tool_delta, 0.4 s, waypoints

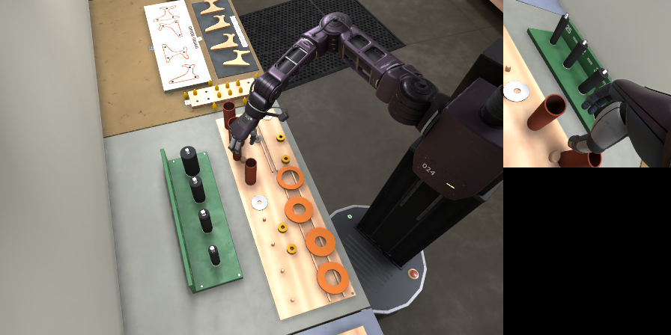R -15 885 620, 0 100 0, -76 0 -65, 42, tips 13 12 105, 19 66 105, 5 67 106, -8 34 56, -18 33 50. Base. Camera 1028, 1 85 52, 100 -1 0

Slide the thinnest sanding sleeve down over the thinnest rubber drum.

R441485506500500500501t500500500i500500500m500501500r500500500l500500499 B500500500
